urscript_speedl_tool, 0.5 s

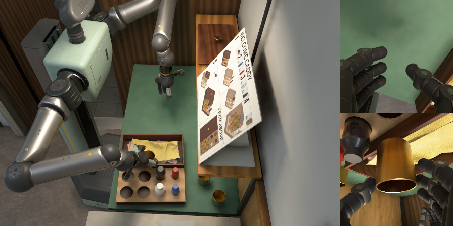R -98 1113 638, 30 80 52, -86 -1 52, 51, tips 0 -35 145, 23 37 147, 0 33 148, -23 37 147. L -20 1092 990, 0 100 0, 31 0 -95, 26, tips 0 22 145, 23 -21 147, 0 -21 147, -23 -21 146. Base. Camera 2065, 0 78 62, 100 0 0

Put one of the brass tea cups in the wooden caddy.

speedl(in_tool([0.079, -0.001, -0.028, -0.08, -0.01, -0.13]), a=5) # right
rq_move(181) # right
set_thumb([0.000, 0.000, 0.000]) # right
set_index([0.000, 0.000, 0.000]) # right
set_middle([0.000, 0.000, 0.000]) # right
set_ring([0.000, 0.000, 0.000]) # right
speedl(in_tool([-0.001, 0.000, 0.000, 0.00, 0.00, 0.00]), a=5) # left
rq_move(202) # left
set_thumb([0.000, 0.000, 0.000]) # left
set_index([0.000, 0.000, 0.000]) # left
set_middle([0.000, 0.000, 0.000]) # left
set_ring([0.000, 0.000, 0.000]) # left
set_base([0.000, 0.000, 0.000])
